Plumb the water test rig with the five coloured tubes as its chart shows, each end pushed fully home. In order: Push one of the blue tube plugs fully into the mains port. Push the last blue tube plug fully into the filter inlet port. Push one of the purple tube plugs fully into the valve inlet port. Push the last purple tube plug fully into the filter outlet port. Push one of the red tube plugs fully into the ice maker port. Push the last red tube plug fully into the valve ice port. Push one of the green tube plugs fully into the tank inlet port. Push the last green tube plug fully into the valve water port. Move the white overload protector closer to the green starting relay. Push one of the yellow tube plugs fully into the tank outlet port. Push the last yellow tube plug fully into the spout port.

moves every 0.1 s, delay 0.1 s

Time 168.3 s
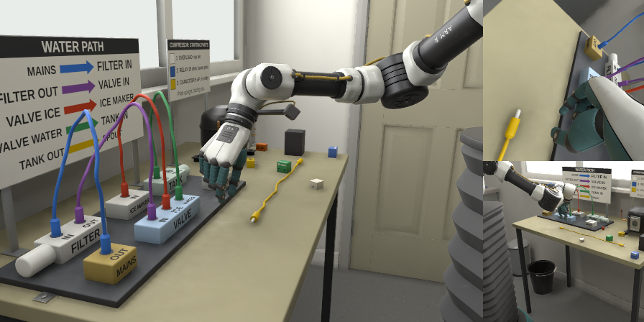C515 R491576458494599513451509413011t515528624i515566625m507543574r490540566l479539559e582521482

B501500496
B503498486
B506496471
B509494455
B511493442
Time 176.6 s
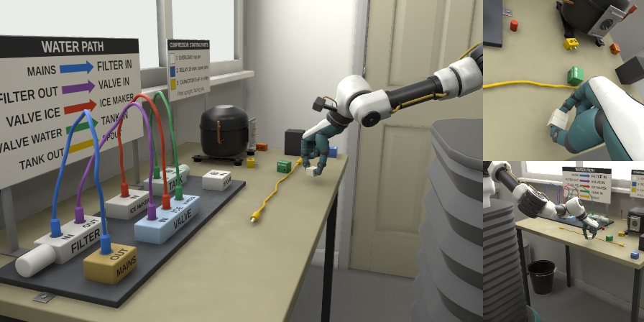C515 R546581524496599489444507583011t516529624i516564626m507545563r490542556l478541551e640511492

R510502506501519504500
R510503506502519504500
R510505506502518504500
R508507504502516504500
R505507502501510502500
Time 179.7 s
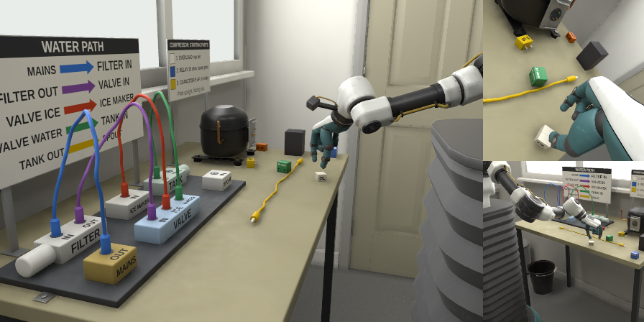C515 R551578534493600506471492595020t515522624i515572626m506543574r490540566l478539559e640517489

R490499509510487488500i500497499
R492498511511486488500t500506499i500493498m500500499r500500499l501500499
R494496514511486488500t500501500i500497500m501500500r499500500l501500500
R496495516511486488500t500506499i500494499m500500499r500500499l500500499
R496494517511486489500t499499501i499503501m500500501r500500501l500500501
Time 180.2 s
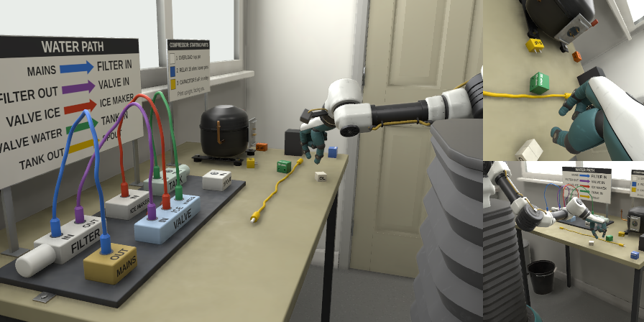C515 R548577540510597524448485584009t516529624i516563625m506543574r490540565l479539559e632530482

R496496516512487489500
R495498515511487488500
R493500514511487487500t500499500
R492501513510488487500
R491501512511488487500
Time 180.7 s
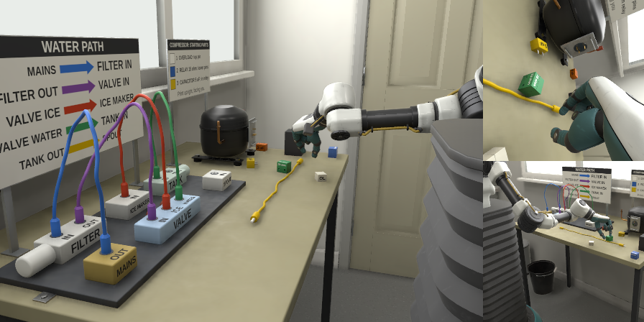C515 R546576550522587544427484567012t515528625i515565625m506543575r490540566l479539560e627534480

R491500512511488487500
R492500512510488486500
R493500512510488486500
R494502511510488487500
R495507509510489489500
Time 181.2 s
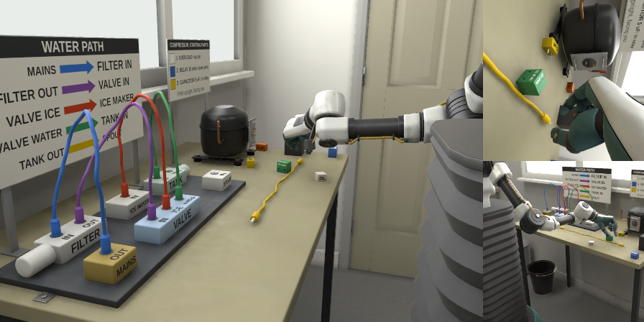C515 R542576557529572563413493548012t515528625i515566626m506543575r490540566l479539560e619539477

R496511506508492491500
R497509503505495495500
hold
hold
hold
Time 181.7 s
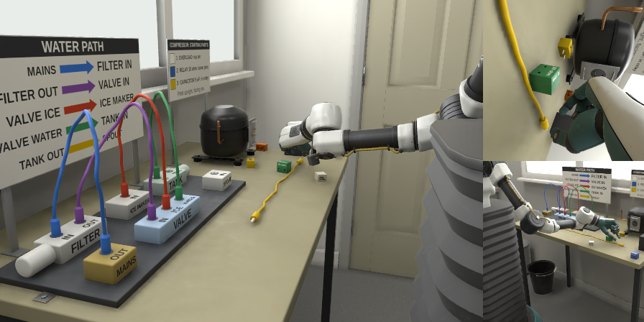C515 R540580561529560574407500537012t515528625i515566626m506543575r490540566l479539560e615541474

R504504505
R506511511499500500500
R507516514
R505515511
R503510505
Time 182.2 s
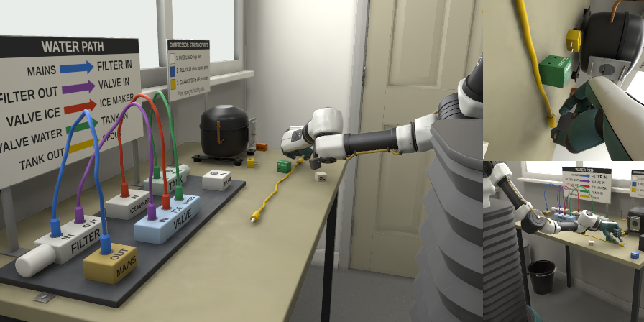C515 R542585565529561574407500537012t515528625i515566626m506543575r490540566l479539560e614541475

R501504501
R500500499
hold
hold
Rt500506500i500495500
hold
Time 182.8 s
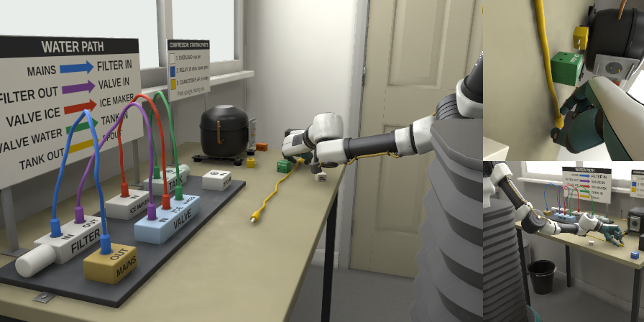C515 R543587566529561574407500537012t515528625i515566626m506543575r490540566l479539560e613541474

Ri501494500
Rt500505500i501494500
Rt500505500i500498500
Rt501505498i501494498
Rt502514495i503485494m500500497r500500497l500500498
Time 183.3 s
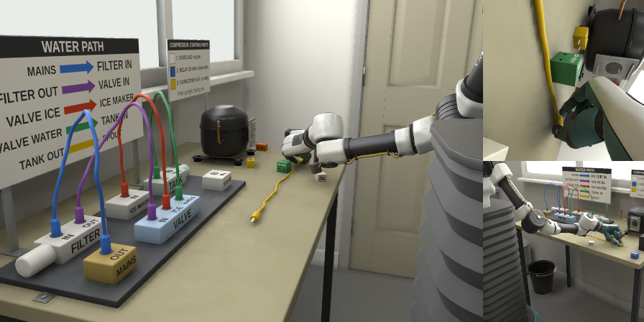C515 R543587566529561574407500537003t515534625i516560626m506543574r490540566l479539560e613541474

Rt503522490i505476489
Rt503525490i504476489m500500497r500500497l501500497
Ri505476489m500500497r500500497
Rm500500497r500500497l501501498
Rt503525490m500500497r500500497l500500498
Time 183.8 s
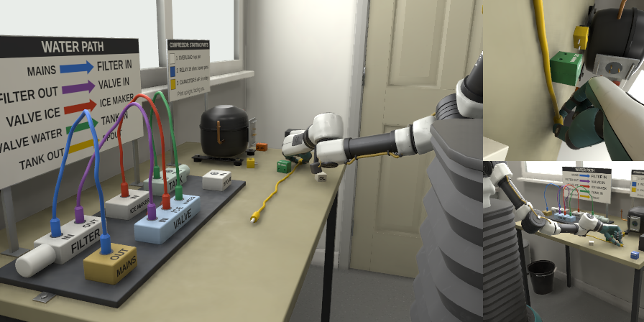C515 R543587566529561574407500537001t515535624i516558625m506544571r490540563l479539557e613541474

Rm500500497r500500497l500500498
hold
Rm500500497r500501497l500501498
hold
Rm500500497l500501498
hold
R500491496499501501500m500501498r499501499
R501478491498503503500
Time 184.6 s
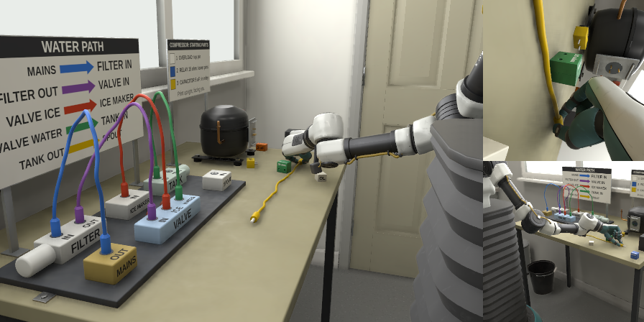C515 R543587566529561574407500537001t515535624i516558625m506544564r490541557l478541552e613541474

R500469479495506506500
R498469465491508509500m500500499r500502499l500501499
R494474456488509511500
R489479452487509512500
R480484455486507512500
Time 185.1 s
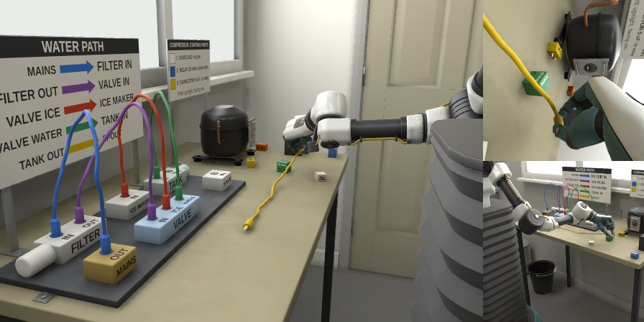C515 R542575552528574562412493547001t515535624i516558625m506545563r490543556l478542551e621539476

R468487462486505513500
R457488470486504514500
R450489476486503515500
R448489481486502515500
R450490485486502514500
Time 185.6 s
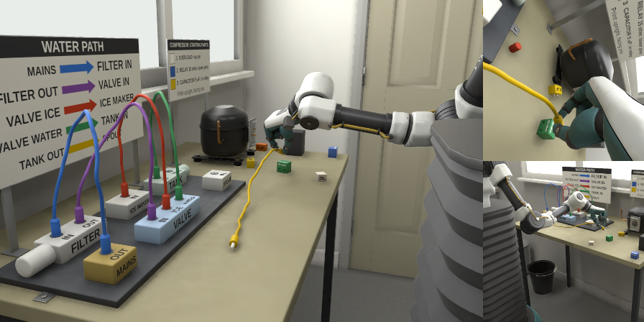C515 R522570535512591541419485556001t515535624i516558625m506545563r490543556l478542551e611544471

R452490487486503514500
R454490487485504513500
R457490488485504513500
R458489488484503512500
R459490488484503512500
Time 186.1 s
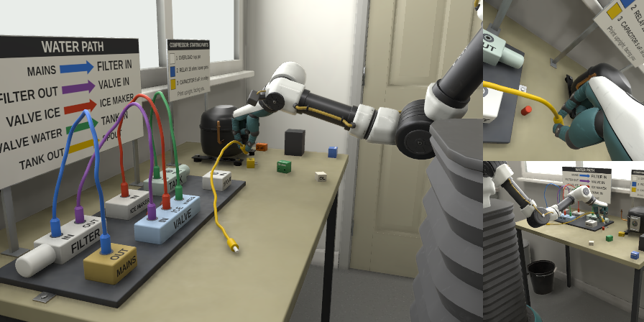C515 R498567528492598516426483565001t514535624i516558625m507545563r490543556l478542551e590544467

R459491488484502512500
R459493487484502512500t505525490
R460494487484501512500
R460495486483501512500
R461496486483501511500
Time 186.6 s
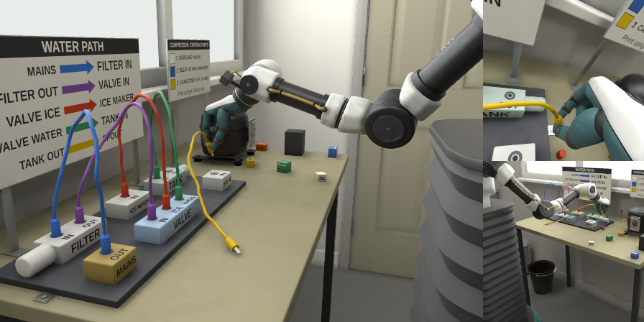C515 R477564522473596489431488571001t515535624i516558625m507545563r490543556l478542551e574538466

R461498484483501510500
R461500483483502510500
R465506483484502509500
R474512486487502507500
R485514490492501504500
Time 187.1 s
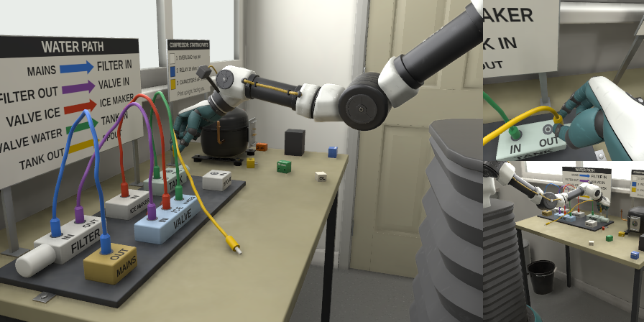C515 R457565513457583464434498575001t515535624i516558625m506545563r490543556l478542551e560529464

R494507495
hold
hold
hold
hold
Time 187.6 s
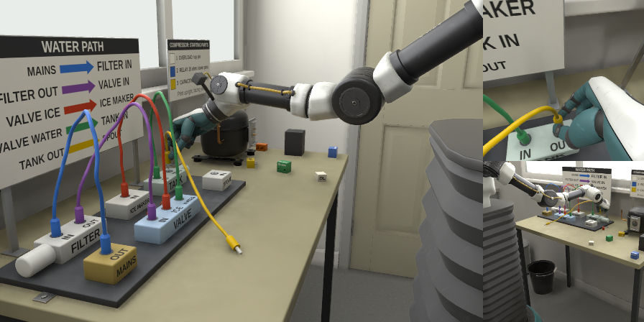C515 R454568512455580460434500575001t515535624i516558625m507545563r490543556l478542551e557526463

hold
R502499498499500502500
R502500497498500503500
R503502497497500503500
R502502498497500502500
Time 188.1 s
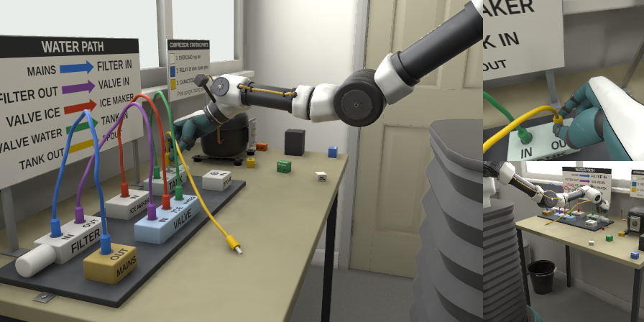C515 R454569511453578459434500575001t515535624i516558625m507545563r490543556l478542551e558527464

R502504498t505525489i505477490
R501505498
R501504498
R501504498
hold
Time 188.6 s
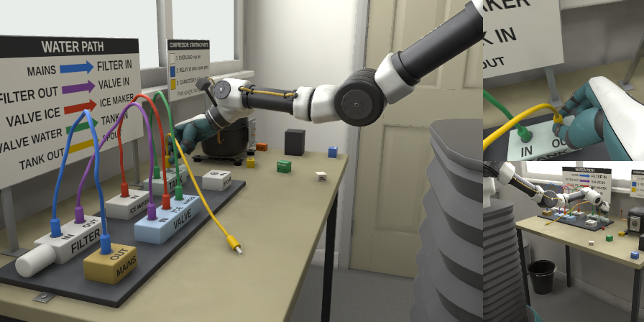C515 R455571511452577457434501575001t516536624i516558625m507545563r490543556l478542551e558527464

hold
R501501497500500500500
hold
hold
hold
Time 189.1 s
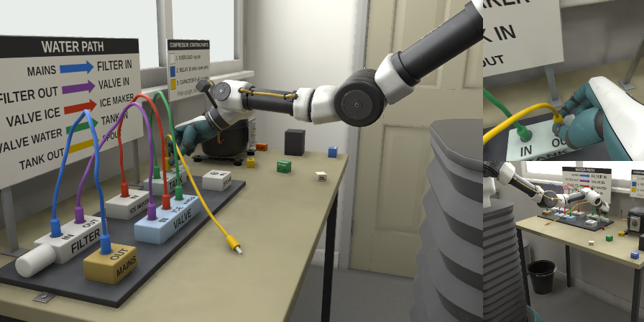C515 R455572511452577457434500575001t516536624i516558625m507545563r490543556l478542551e558527464

hold
hold
hold
R501501498t504534483i507466482
R502504497t505538479i508462478
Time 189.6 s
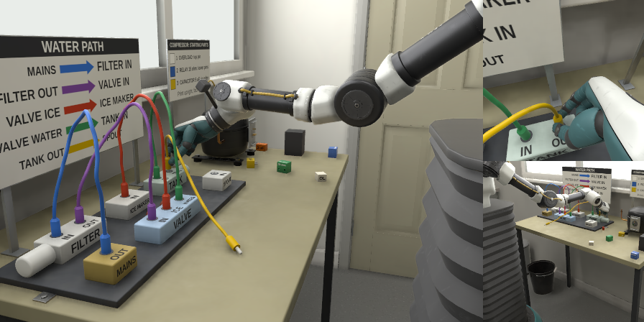C515 R455572511452577458434500575001t516536624i516558625m507545563r490543556l478542551e558527464

R502507496t506539478i509461477
R502509495
R501511495i509461476
R501512495
hold
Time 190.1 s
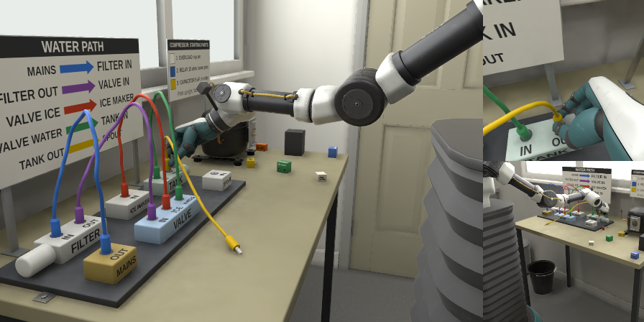C515 R454573511451576458434499576000t516537623i516558625m507545563r490543556l478542551e558527464

hold
R501511495
hold
hold
R502511495
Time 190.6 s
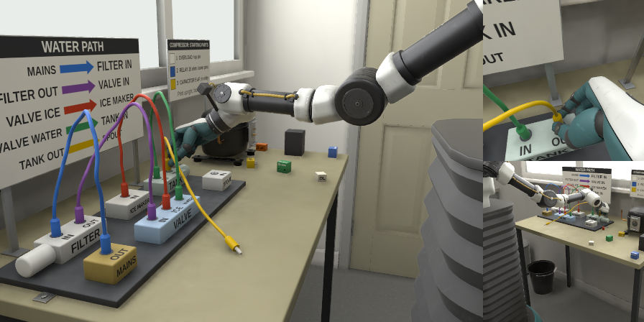C515 R455573511451576458434499575000t517537623i516558625m507545563r490543556l478542551e557527464

Rt504538479i509461476
R503512495
R503512495
hold
hold
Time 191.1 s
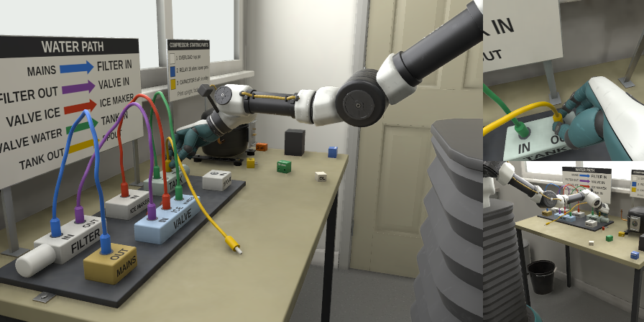C515 R455574511451576458434499576000t517537623i516559625m507545563r490543556l478542551e558528463

hold
hold
hold
R501506495
R501503496t503530486i506468484
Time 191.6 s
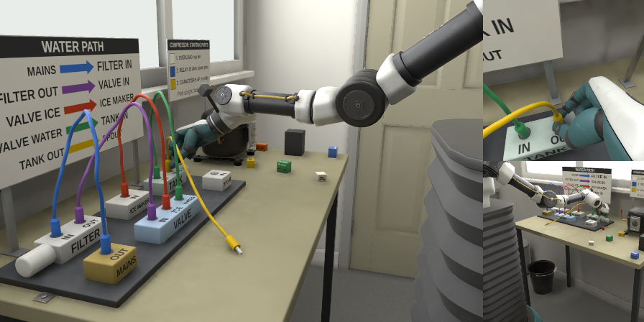C515 R455574511451576458434499576000t517537623i516559625m507545563r490543556l478542551e558528464

R501500497t501511496i502488496
R501498497t500499500i500501500
R501498497t500497500i499503500
Rt500496500i499504500
R501497498t499493500i499506499m500499505r500498504l500498504
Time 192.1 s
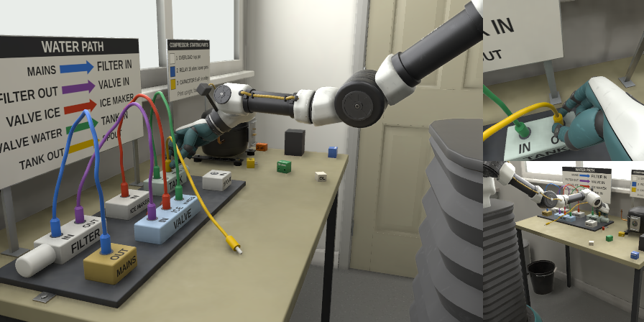C515 R455574511452577457434501575004t516534624i515562626m507545563r490543556l478542551e558528464

R503496499i499506499m500499504r500499503l500499503
R513493502502497501500t499496501i500502500m500499508r500498507l501498506
R524491504504493501500r500499504l500500503
R532489496505488502500m500501504r500500504l500500503
R532489484506483502500m500500502r500500502l500500502
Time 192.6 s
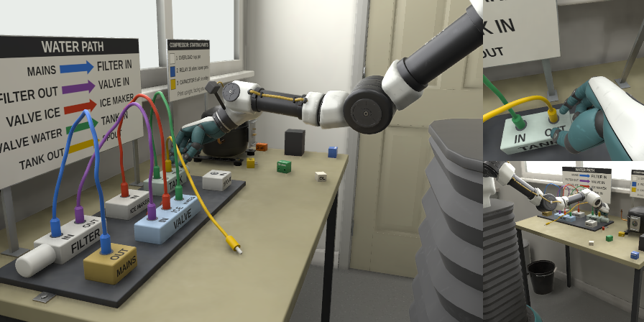C515 R461572512454578457430498571013t515527625i515567625m507543571r490541562l478540557e563531465

R529491472507481502500m500500502r500500502
R525492466507480503500m500500502r500500502
R522494462506479503500m500500502r500500502l501500501
R520495461505479502500r500499501
R518496459504479502500r500499501l501499501
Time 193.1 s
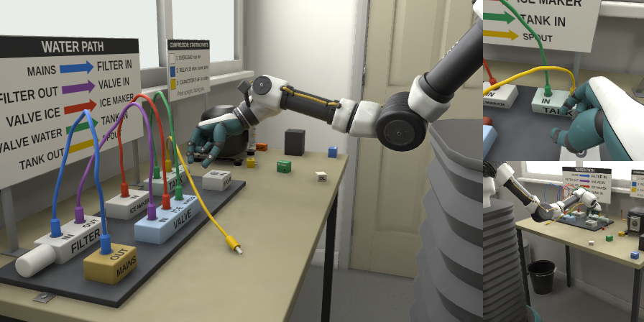C515 R474569497465581453411488544012t515527625i515566625m507543574r490541566l479540559e580540468

R517497458504479502500
R516498457504479503500
R516498457504479503500
R515499457503480504500
R515500457504480504500
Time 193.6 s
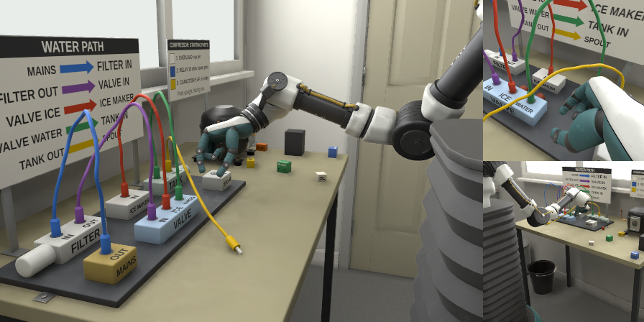C515 R483569477479584450402482510012t515527625i515566625m507543574r490540566l479539560e588544465

R515501456504480504500
R514501457504480504500
R513502459504480504500
R511503459504479505500
R509504460503480505500
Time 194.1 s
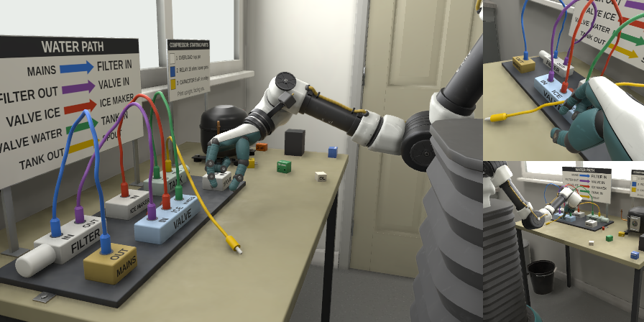C515 R490570456490587451406475475012t515527625i515566625m507543574r490540566l479539560e590548459

R507504461503480505500
R506505462502480505500
R504506463502480505500
R503510468502483504500
R503512474501486504500
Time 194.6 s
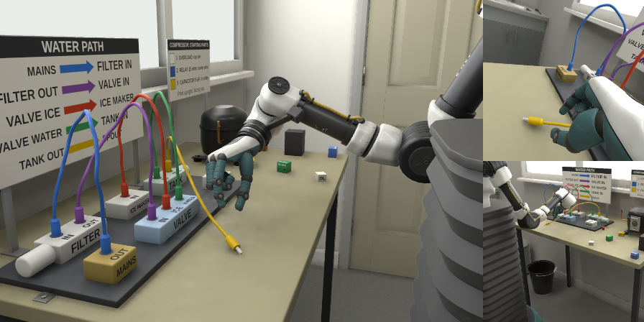C515 R493574438499588453423469445012t515527625i515566625m507543574r490540566l479539560e585551448

R502509485500492502500
R501503494500497501500
hold
hold
hold
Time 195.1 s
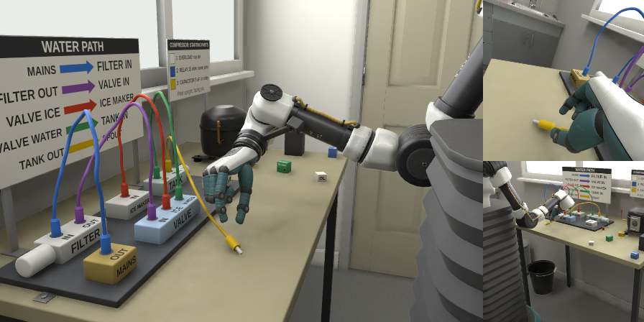C515 R494577433501588453429468437012t515527625i515566625m507543574r490540566l479539560e582551444

R501507495
R501516490499500499500
R501521488498501498500
R500518490
R500512494
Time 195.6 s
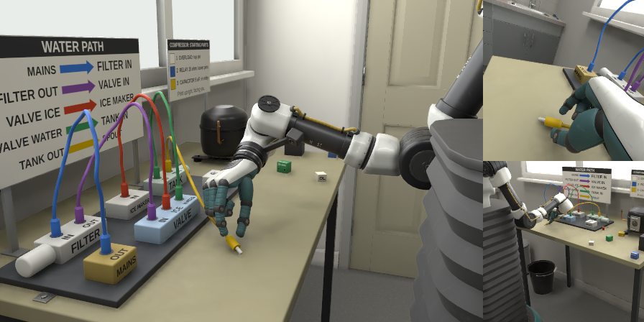C515 R494583430502588452428468438012t515527625i515566625m507543574r490540566l479539560e582552441

R500506496
hold
hold
Rt499498500
Rt499504500i500495500
hold
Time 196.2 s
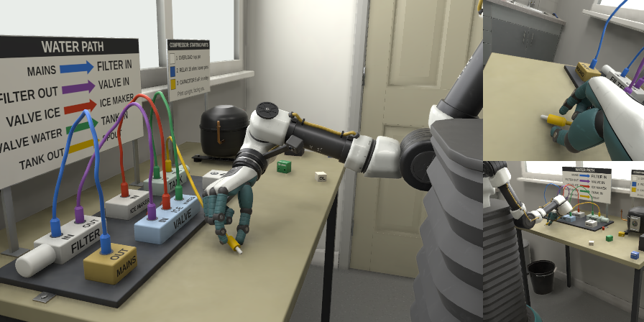C515 R494586429502588452428468438011t516529624i515566626m507543574r490540566l479539560e582552440

Ri500494500
Rt499503500i501494500
Rt499503500i501494500
Rt500504499i501495498
Rt501513496i502486495m500500498r500500497l500500498
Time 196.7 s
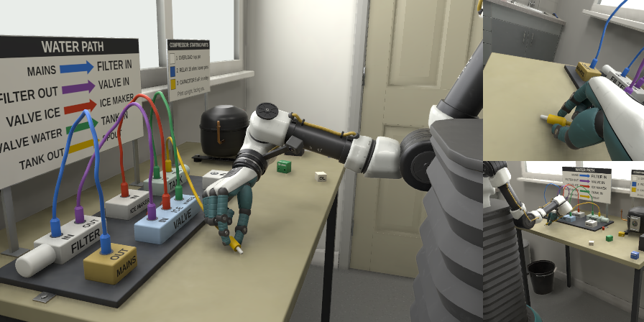C515 R494586429502588452428468438003t516534625i516560626m507543574r490540566l479539560e582552439

Rt502521491i504479490m500500497l500500497
Rt501519492i503481492m500500497r500500497l501500497
Rt500511496i501488495m500500497r500500497l501501497
Rt501508498i500491497m500500497r500500497
Rm500500497r500500497l500500498
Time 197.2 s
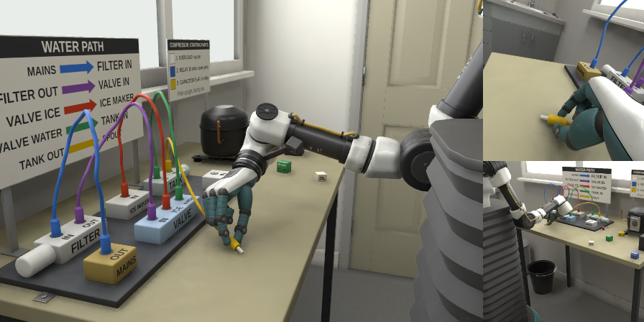C515 R494586429502588452428468438001t515535624i516559625m507543570r490540562l479540556e582552439

Rm500500497r500500497l500500498
Rt501509497m500500497l500500498
Rm500500497r500501497l500501498
hold
Rm500501497l500501499
R500497500r499501499l500501499
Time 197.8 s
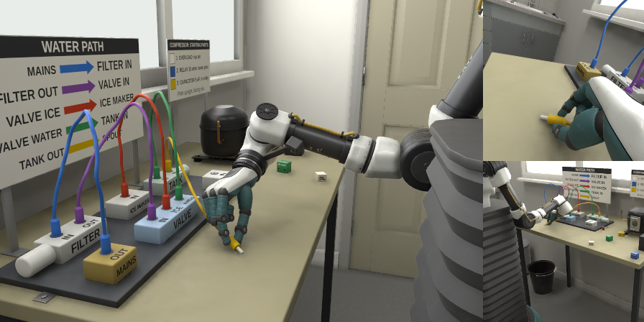C515 R494586429502588452428468438002t516534624i516559625m507544565r491541557l479540552e582552439

R500488507503499503500
R499479515506498507500
R498478524509497511500r500502499
R497483530511497513500
R496488533512496513500
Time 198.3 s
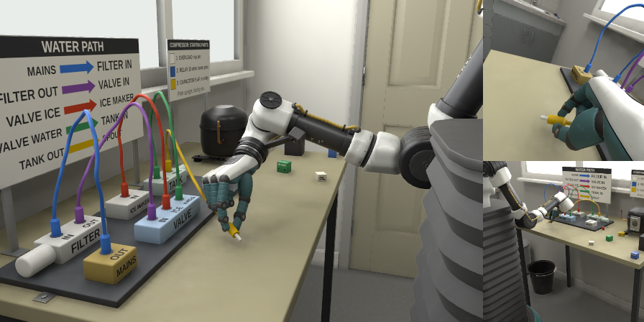C515 R493581434496591458432466435002t515534624i516559625m507545563r490542556l478541551e583552443

R496490535513496513500
R495490536513496514500i502489496
R495489537513497514500
R495489538513497514500
R496488538514497513500
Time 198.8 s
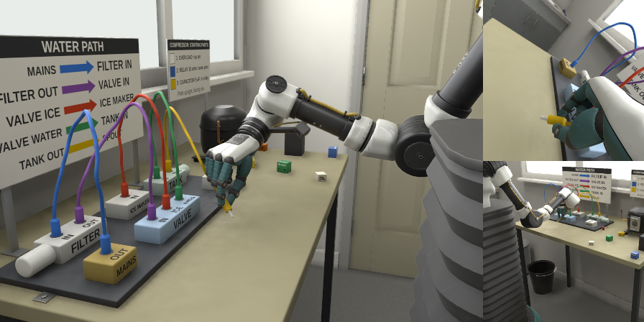C515 R490576453476594477445467423003t515534624i516559625m507545563r490543556l478541551e585549454

R495488539514497513500
R495487539514497513500
R496489538514497513500
R496489538515497513500
R497489536514497512500
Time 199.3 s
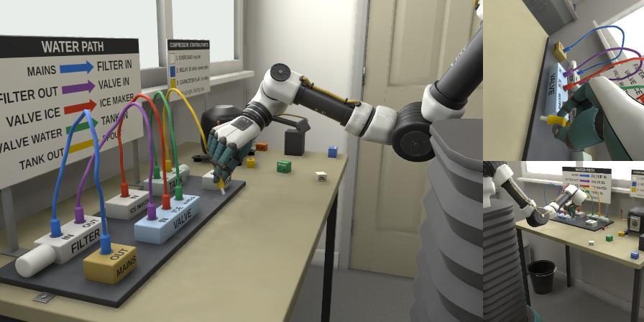C515 R487570474456590498455476414003t515534624i516558625m507545563r490543556l478541551e588544465

R497489536514497512500
R497490535514497513500
R497491533514497513500
R497493533514497513500
R498496531514498513500
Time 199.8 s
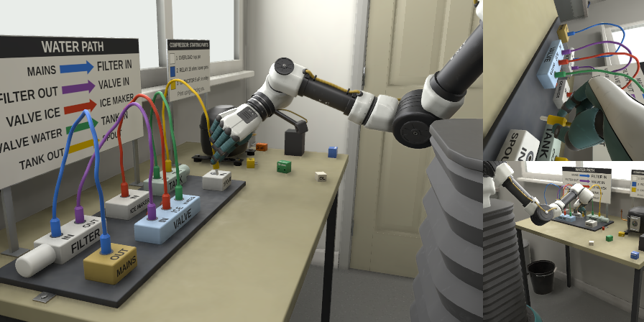C515 R484566493438577515464489407003t515534624i516558625m507545563r490543556l478541551e591539474

R499504526512499511500
R500511519509499508500
R500510509505499504500
hold
hold
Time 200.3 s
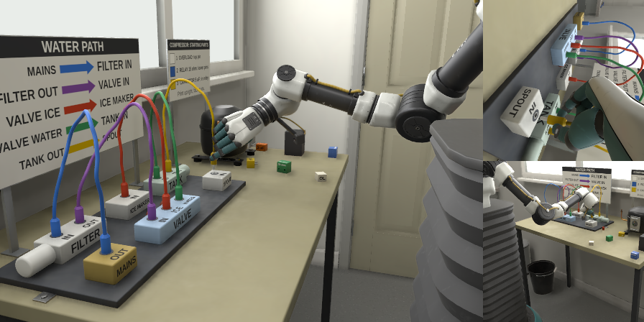C515 R483568505426562525468500405003t515534624i516558625m507545563r490543556l478541551e593537477

R501498498
hold
hold
R501499499498500499500
R501500499496500498500
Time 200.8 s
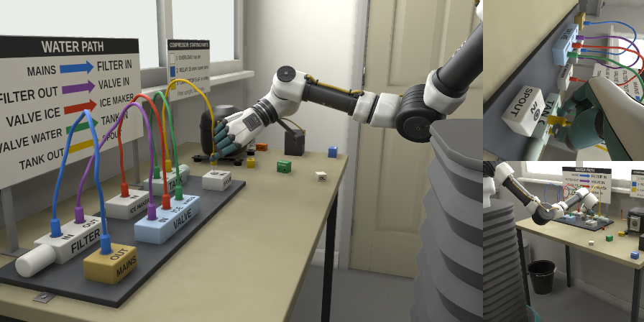C515 R483568505426562525468500405003t515534624i516558625m507545563r490543556l478541551e593537477

R501501499495500498500
R501503499496500498500
R501504500497500499500
R500505499
R500505499
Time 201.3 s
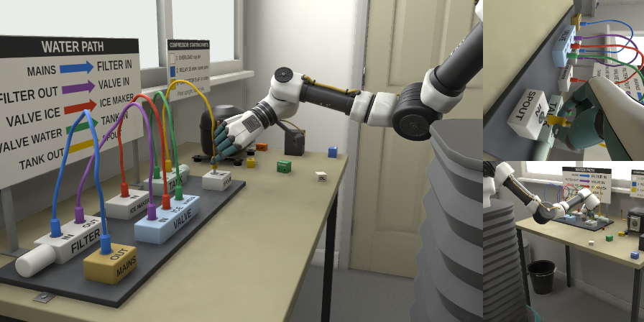C515 R483570505428566521468494406003t515534624i516558625m507545563r490543556l478541551e592536478

R501505499
Rt501511497i501489496
Rt502513496i502486495
Rt502516495i503484494
Rt502518494i503482493
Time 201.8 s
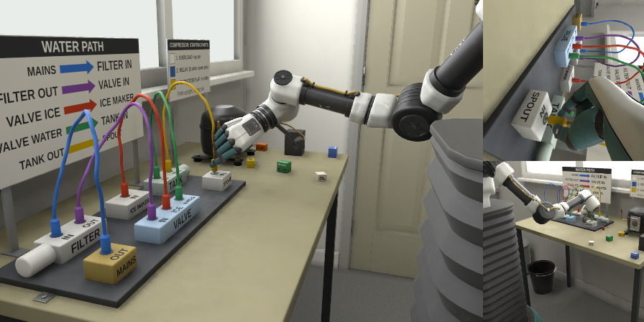C515 R483572505427566521468494405002t515534624i516558625m507545563r490543556l478541551e591537477

Rt502520493i503480492
Rt503522491i504477490
hold
R500500500t505532485i507468483
R500502500t506537480i508463478
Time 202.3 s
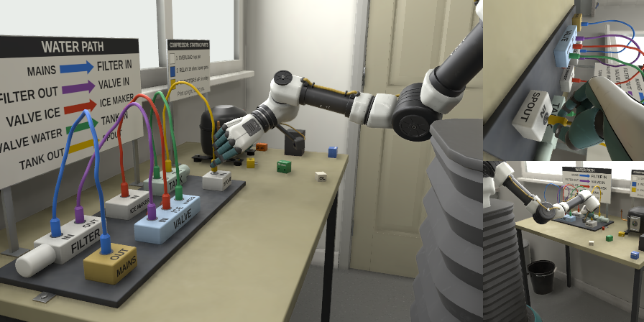C515 R484572505427566521468494405001t514535623i516558625m507545563r490543556l478541551e591537477

R500504501t506538479i508462477
R501507501
R501508502
R501509502
R500508502
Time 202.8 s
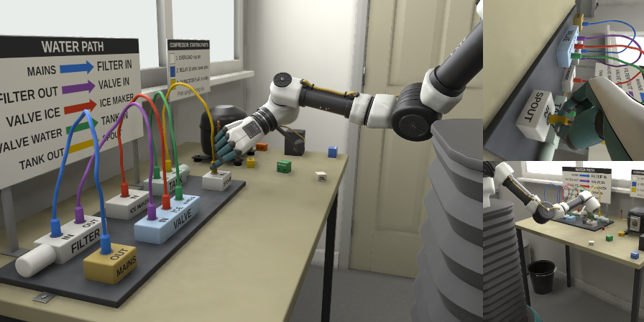C515 R484574505427565520468494405000t513537623i516559625m507545563r490543556l478541551e591537477

hold
hold
Ri509460476
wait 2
R500503501
R500501501t505528487i506468484
R500499500t502510497i502488497
R500498500t500499500i500501500
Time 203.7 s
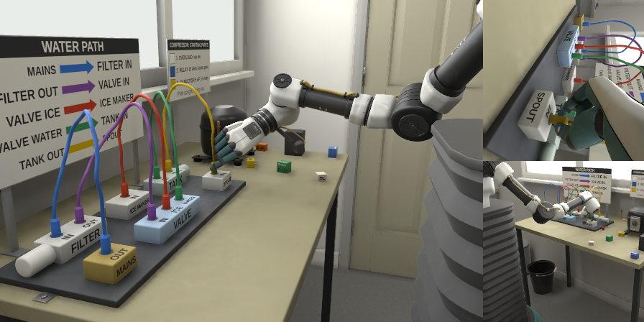C515 R484574505427565520468494405000t513537623i516559625m507545563r490543556l478541551e591537477

R500498500t499497500i499503500
Rt500495499i500504499
R500497499t501492500i500504499m500501503r500498504l500499502
R502496498t502494501i500504499m500499504r500499503l500498505
R513491495i499502500m499499508r500498507l500499504
